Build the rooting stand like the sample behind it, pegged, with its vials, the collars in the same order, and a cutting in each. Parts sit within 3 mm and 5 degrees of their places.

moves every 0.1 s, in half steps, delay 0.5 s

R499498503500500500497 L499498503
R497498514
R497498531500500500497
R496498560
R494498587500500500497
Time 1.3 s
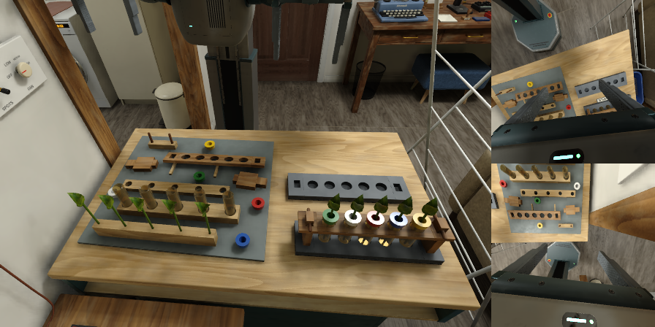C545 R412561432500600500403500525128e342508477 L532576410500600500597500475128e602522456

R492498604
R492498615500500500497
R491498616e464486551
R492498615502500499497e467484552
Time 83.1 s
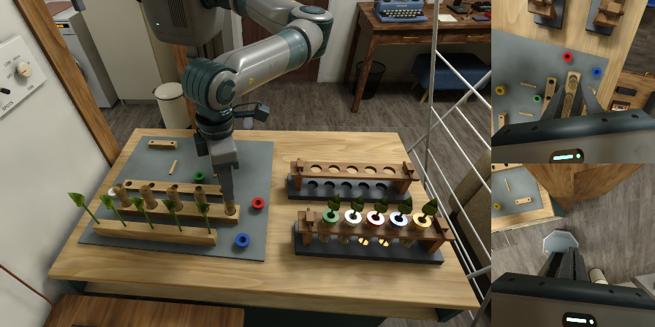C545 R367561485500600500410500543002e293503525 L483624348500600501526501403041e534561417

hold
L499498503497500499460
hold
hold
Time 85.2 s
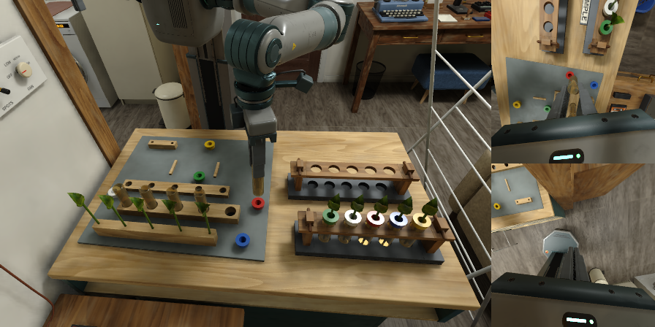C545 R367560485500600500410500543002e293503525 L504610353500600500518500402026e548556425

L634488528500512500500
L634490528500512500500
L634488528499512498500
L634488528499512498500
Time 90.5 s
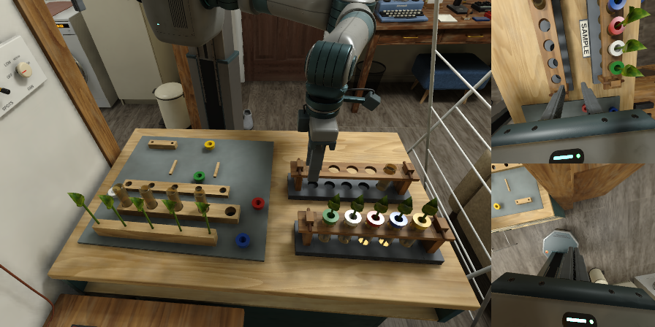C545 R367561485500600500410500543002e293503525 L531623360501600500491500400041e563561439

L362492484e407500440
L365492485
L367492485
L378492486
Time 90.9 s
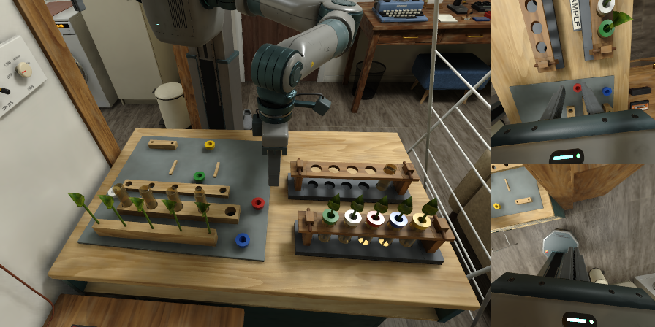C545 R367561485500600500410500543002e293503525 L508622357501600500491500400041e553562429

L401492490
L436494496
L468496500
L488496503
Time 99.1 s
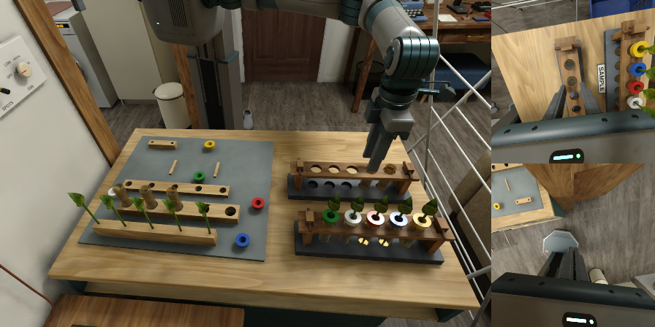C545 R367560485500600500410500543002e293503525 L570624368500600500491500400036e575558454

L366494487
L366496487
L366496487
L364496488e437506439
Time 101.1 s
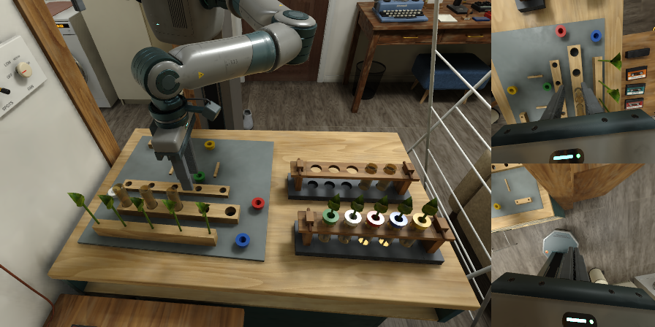C545 R367560485500600500410500543002e293502525 L459620354500600501491501400041e521562411

hold
hold
L499510503
L501524504
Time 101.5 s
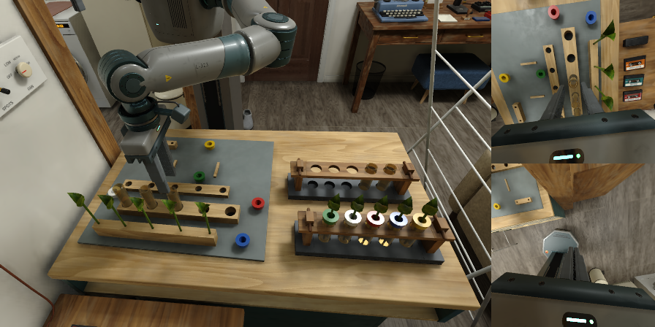C545 R367561485500600500410500543002e293502525 L448620353501600500491500400041e512561409

L501538504
L501544504
L501542502
L499534503
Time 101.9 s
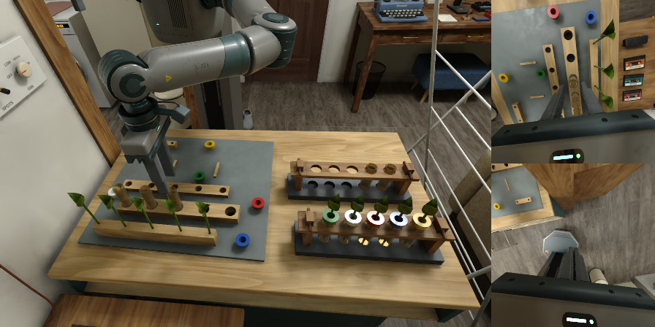C545 R367561485500600500410500543002e293502526 L448620353500600500491500400041e512562409

L499520503
hold
hold
hold
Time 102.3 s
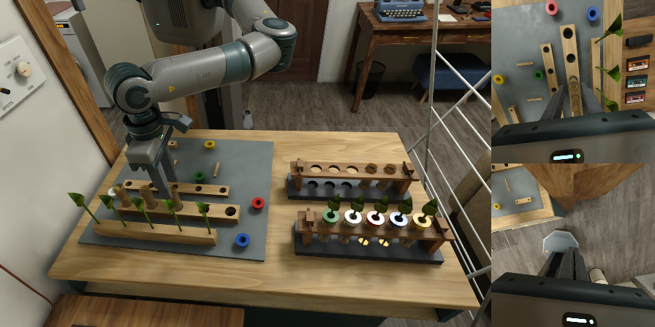C545 R367561485500600500410500543002e293502526 L448627353500600500491500400041e512564409

L501498502500500500460
hold
hold
hold
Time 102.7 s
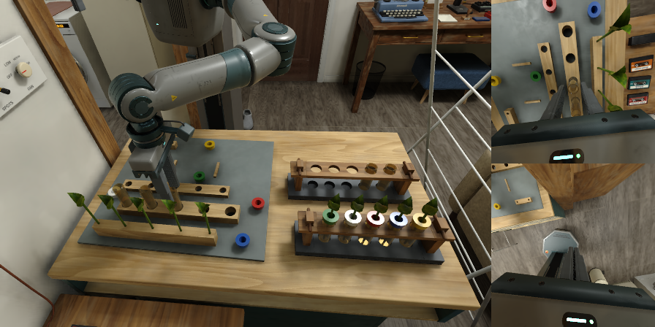C545 R367561485500600500410500543002e293502526 L448630353500600500491500400041e512567409

L500486504
L500464504
L501440504
L503420503
L524418506
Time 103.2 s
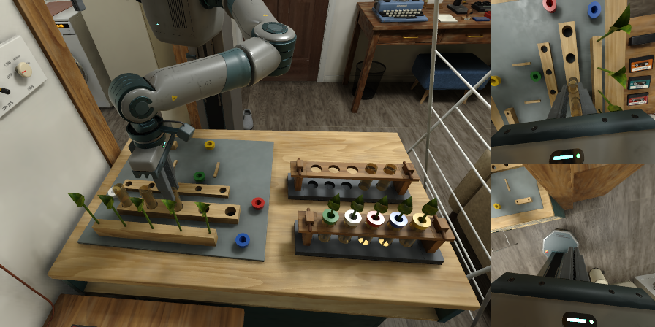C545 R367561485500600500410500543002e293502526 L448630353500600500491500400025e512567409

L556426512e540462510
L595444516
L620460521
L636472523500500500500
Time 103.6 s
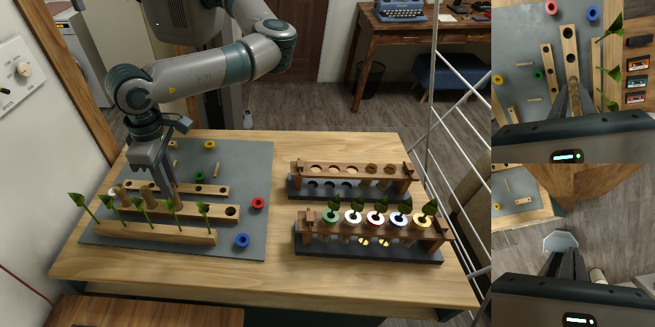C545 R367561485500600500410500543002e293502526 L448624353500600500491500400025e512565409

L641478523
L641480523
L638480522
L639478524
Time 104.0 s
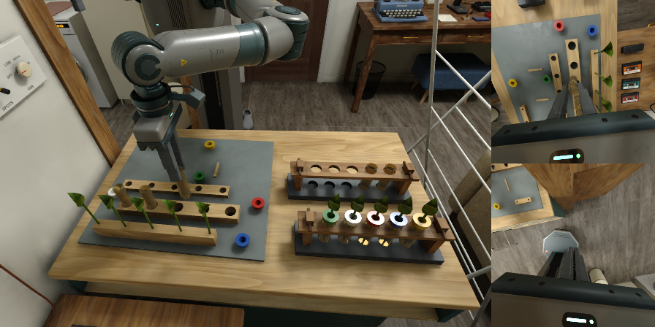C545 R367561485500600500410500543002e293502526 L458613355500600500491500400025e519559411

L641478523e585490556
L641478523e578490559
L641478523e571488558
L639480524e566492557
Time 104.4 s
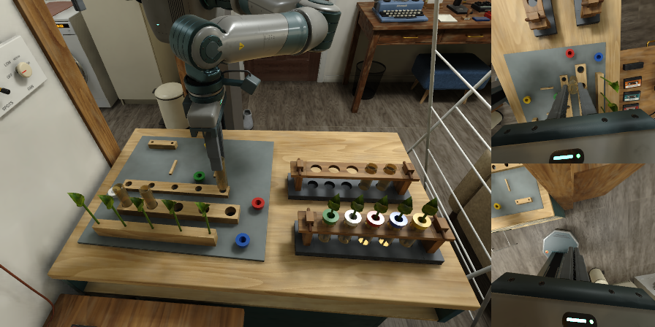C545 R367560485500600500410500543002e293502526 L482610358500600500491500400025e537558418

L639478524
L639478524
L639478524
L641478523
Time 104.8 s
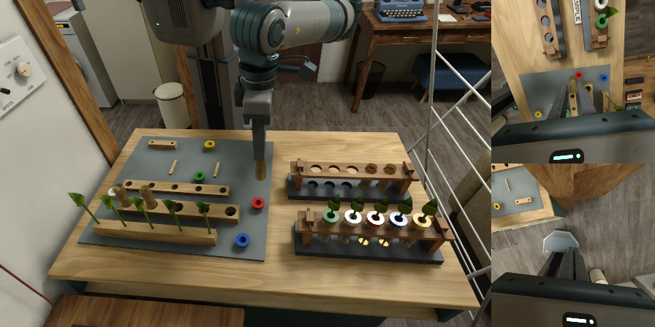C545 R367560485500600500410500543002e293502526 L506606361500600500491500400025e552557429

L639480524
L632492522
L618514519
L590538515
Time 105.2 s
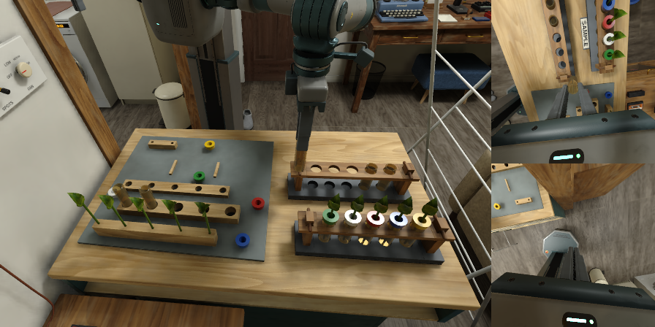C545 R367561485500600500410500543002e293502526 L530603365500600500491500400025e564555439

L556552510
L526546507
L509528505
hold
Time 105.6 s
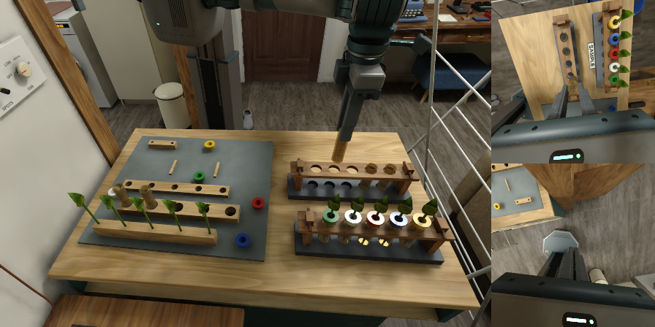C545 R367561485500600500410500543002e293502526 L553601369500600500491500400025e571555448

hold
hold
hold
L498506501
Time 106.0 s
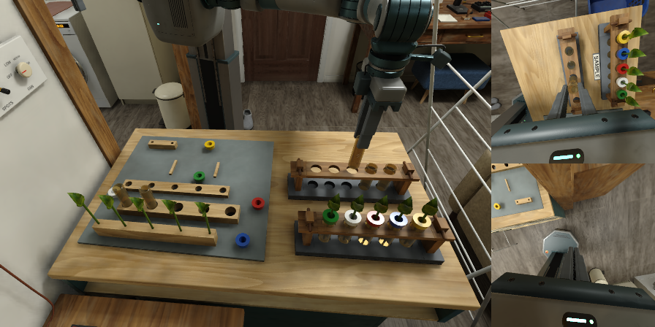C545 R367561485500600500410500543002e293503526 L563609370500600500491500400025e575556453

L498514501
L498526501
L498536501
L499550503
L499560503
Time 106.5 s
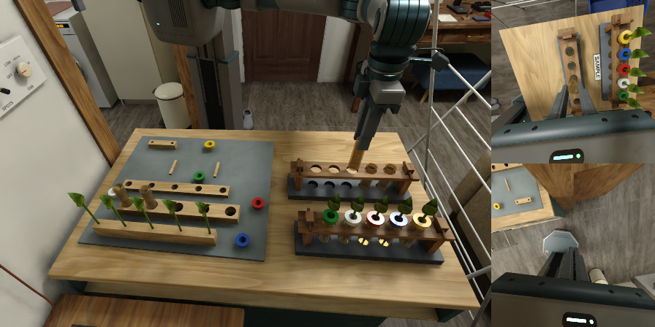C545 R367561485500600500410500543002e293502526 L563610370500600500491500400025e575556454

L500564504
L499558503
L499546503
L499534503
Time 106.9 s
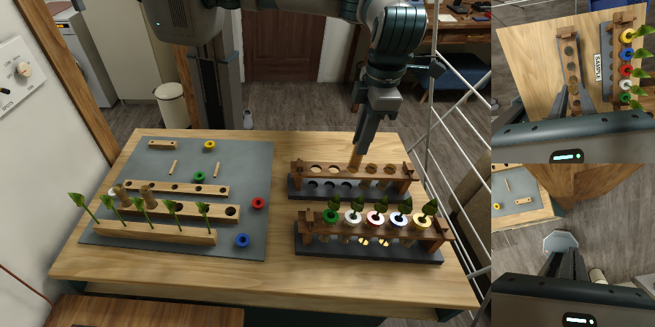C545 R367561485500600500410500543002e293502526 L563615370500600500491500400025e575556454

L499526503
L499520503
L499512503
hold
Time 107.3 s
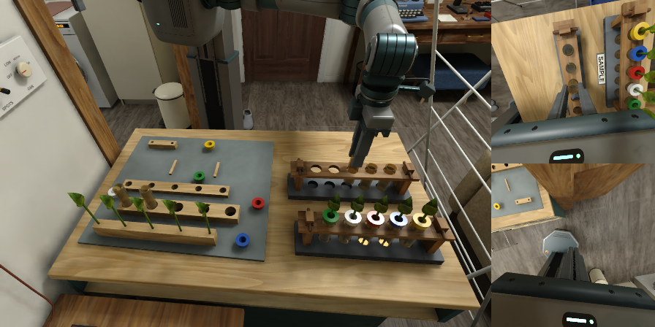C545 R367561485500600500410500543002e293502526 L563625370500600500491500400025e576558454

hold
L499500503500500500511
hold
hold
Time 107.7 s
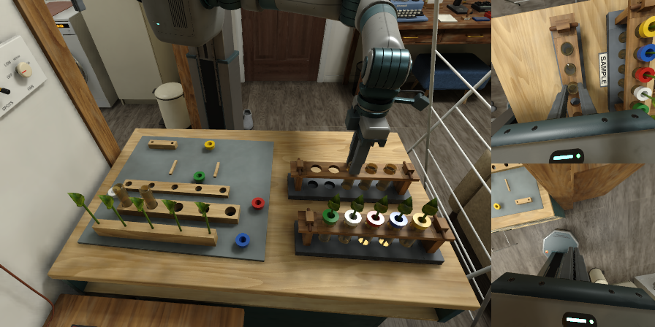C545 R367561485500600500410500543002e293502526 L563631370500600500491500400025e575558454

hold
L499494503
L499474503
L494452502
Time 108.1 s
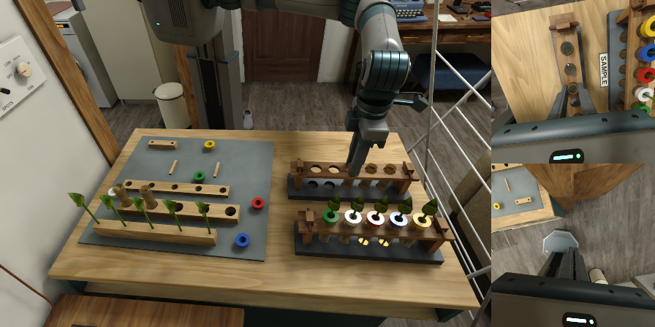C545 R367561485500600500410500543002e293502526 L563632370500600500491500400036e575559454

L468440500
L432444497
L396462492
Re501502497 L375480490500500500505e467500455
L364492488
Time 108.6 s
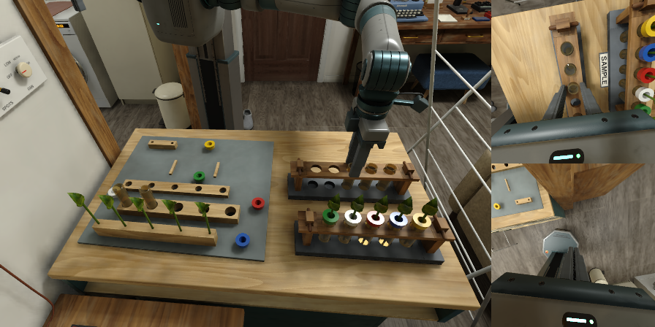C545 R367561485500600500410500543002e293502525 L563631370500600500491500400036e575559454

L359494488
L360494489
L360494489
L360494489
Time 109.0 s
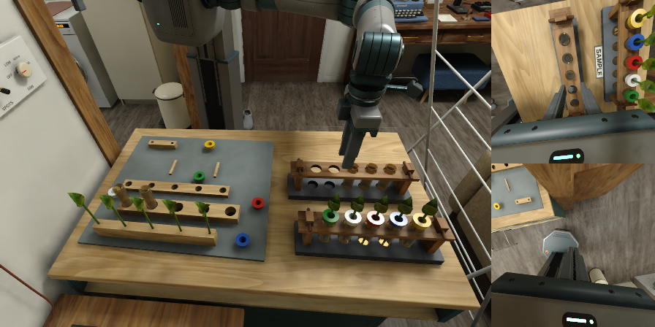C545 R367560485500600500410500543002e293502526 L554622369500600500491500400036e574558452

L359496488
L359496488
L359496488e422504434
L358494490e416502435
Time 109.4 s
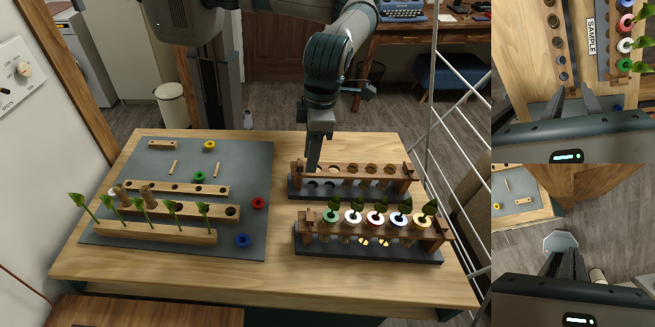C545 R367561485500600500410500543002e293503526 L531622366501600500491500400041e567558443

L358494490e409500435
L360494489e404504437
L359494488e398500440
L359494488
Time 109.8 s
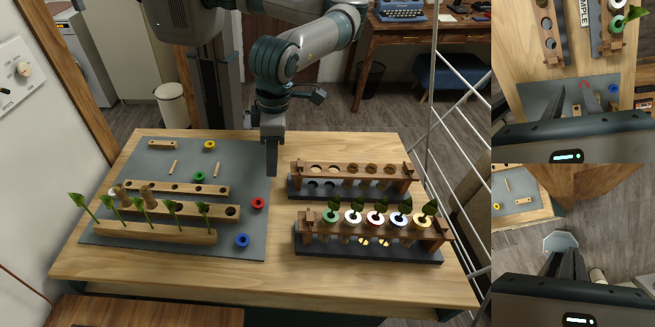C545 R367561485500600500410500543002e293502526 L507621364500600500491500400041e557560432

L359496488
L359494488
L360494489
L360494489
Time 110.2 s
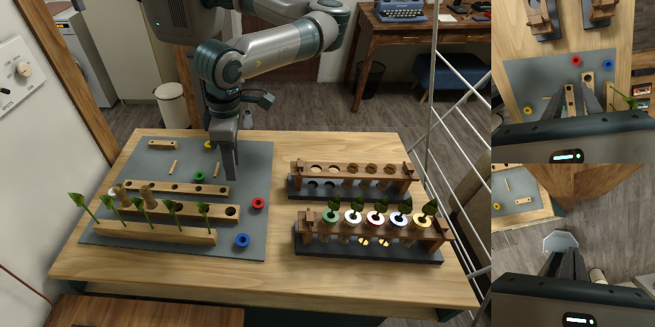C545 R367561485500600500410500543002e293502526 L480621361500600500491500400041e538560419

L366496489
L387496492
L415496493
L452496498
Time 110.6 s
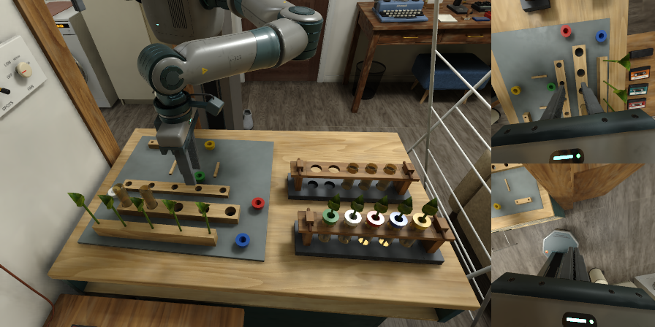C545 R367561485500600500410500543002e293502526 L457620358500600500491500400041e520560411

hold
hold
L501498502
hold
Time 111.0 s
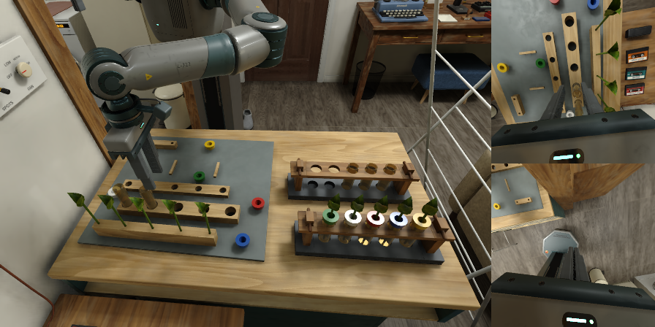C545 R367561485500600500410500543002e293502526 L437620356500600501491501400041e505561407

hold
hold
L501510504
L501524504e493510499
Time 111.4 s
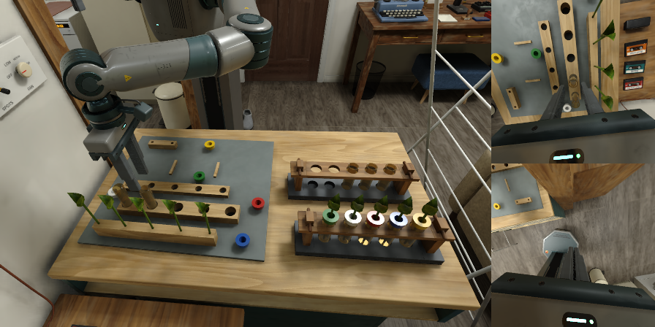C545 R367561485500600500410500543002e293502526 L431620355500600500491500400041e499561406

L501540504e493512499
L501544502e494520500
L501542502e494522500
L501534502
L501522502
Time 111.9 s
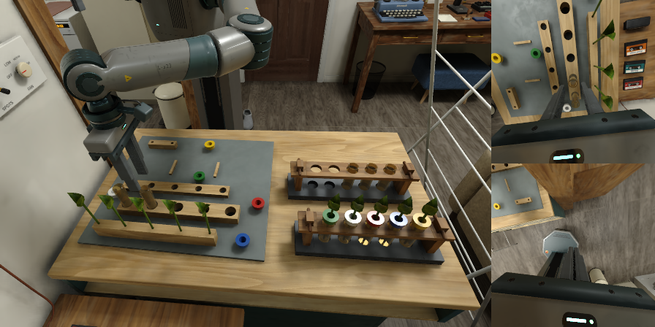C545 R367561485500600500410500543002e293502526 L431620355500600500491500400041e499561406

hold
hold
hold
L501498502500500500460
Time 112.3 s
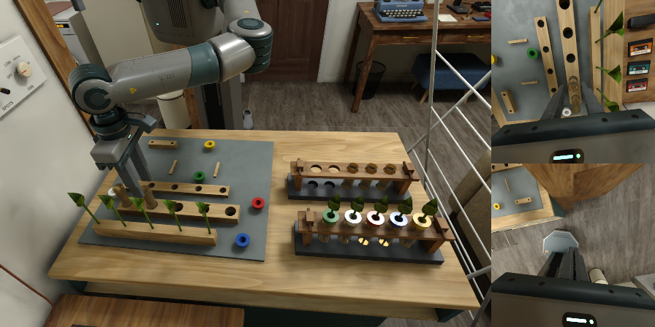C545 R367561485500600500410500543002e293502526 L431627355500600500491500400041e499564406

hold
hold
hold
L501486504
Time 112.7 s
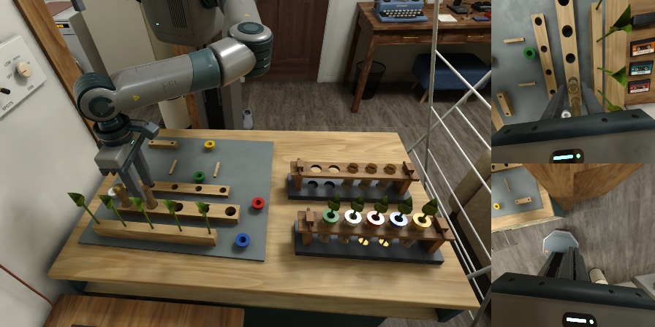C545 R367561485500600500410500543002e293502526 L431630355500600500491500400041e499565406

L501466504
L501442504
L501424504
L517420506
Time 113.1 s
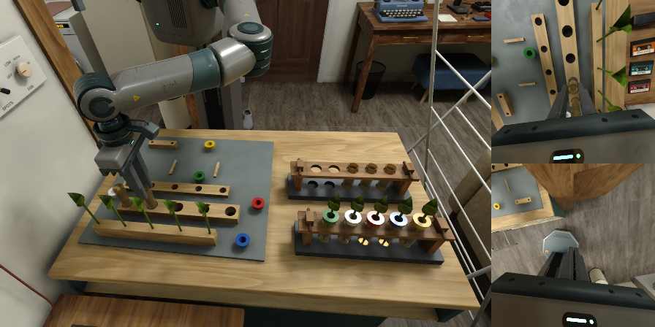C545 R367561485500600500410500543002e293502526 L431630355500600500491500400025e499565406

L549426508
L585440513e568472509
L613460517e594480518
L630472519
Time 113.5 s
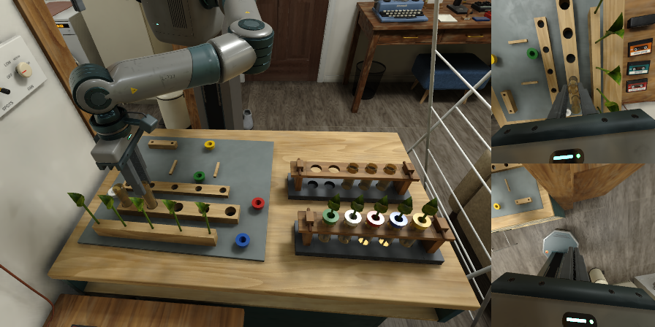C545 R367561485500600500410500543002e293502526 L431625355500600500491500400025e500563406

L636480521
L635480519
L635482519
L635482519
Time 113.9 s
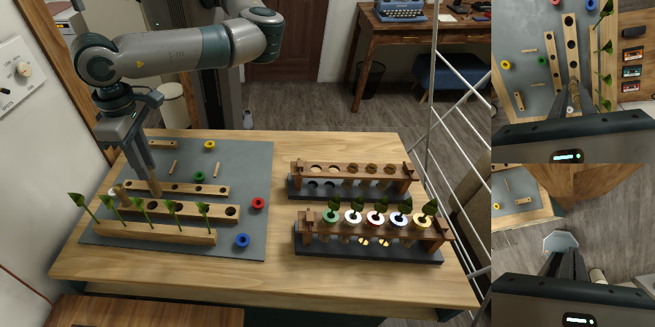C545 R367561485500600500410500543002e293502526 L440613356500600500491500400025e505558407

L636480521
L636480521
L636480521e584492554
L636480521e581490558
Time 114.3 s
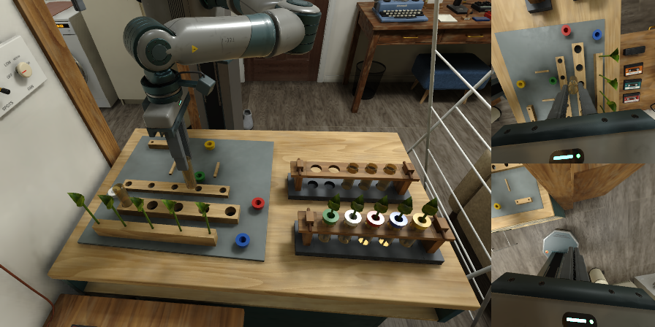C545 R367560485500600500410500543002e293502526 L462610359500600500491500400025e525556413

L636480521499500498500
L634480522
L633480520
L633480520
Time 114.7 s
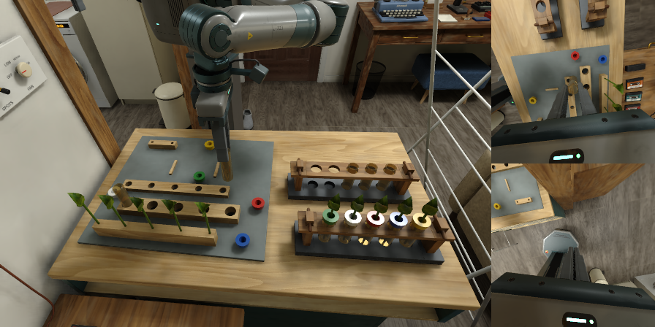C545 R367561485500600500410500543002e293502526 L485607362500600500491500400025e542556421

L635480519
L635480519
L636480521
L627494520
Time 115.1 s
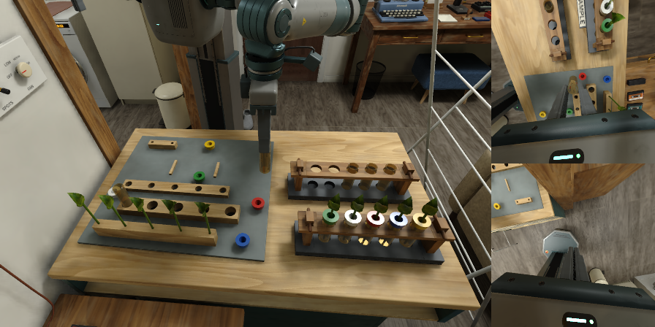C545 R367561485500600500410500543002e293502526 L508604365500600500491500400025e556555432

L611518518
L583542514
L551554508
L524546506
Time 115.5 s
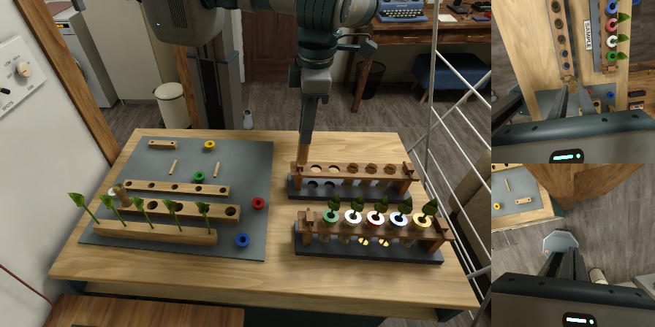C545 R367561485500600500410500543002e293503526 L531601368500600500491500400025e566555442

hold
hold
hold
hold
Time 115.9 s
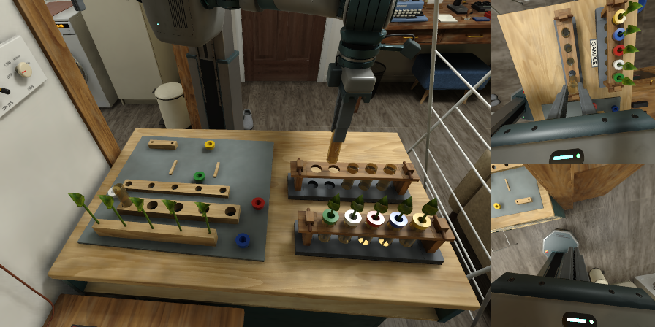C545 R367560485500600500410500543002e293503526 L549605371500600500491500400025e573555450

L499498503
hold
L498506501
L498514501
L498526501
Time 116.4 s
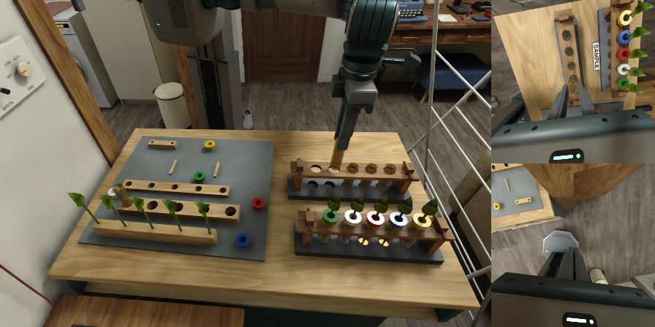C545 R367561485500600500410500543002e293503526 L551610371500600500491500400025e574556452

L499536503
L500550504
L499562503
L499564503
L499558503
